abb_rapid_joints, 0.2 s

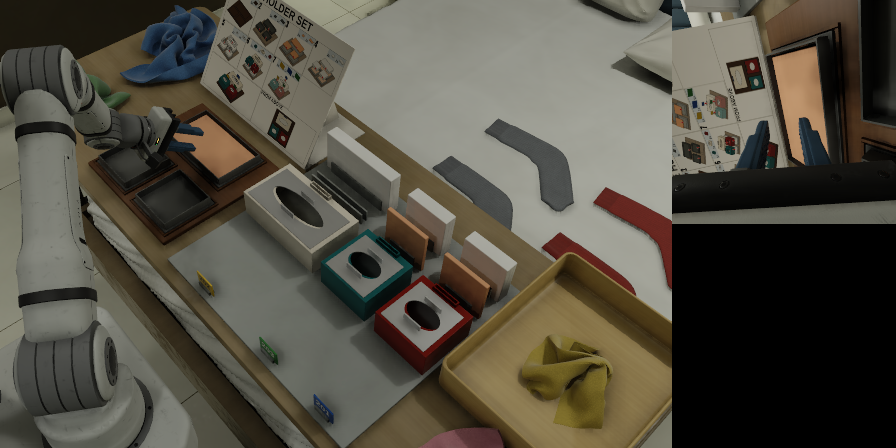R joints -59 53 95 -90 46 -128, 537 479 97, 81 -5 -59, -58 9 -81, 31. Torso joints 537. Camera 32 -579 1145, 43 49 -76, 76 -66 0
MoveAbsJ [-58.8,52.7,94.6,-90.2,45.8,-128.4], vmax, fine, tool0;
g_MoveTo 31.5;
Set_torso [536.6];

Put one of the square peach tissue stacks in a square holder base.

MoveAbsJ [-54.9,50.3,95.8,-81.2,47.3,-123.7], vmax, fine, tool0;
g_MoveTo 29.9;
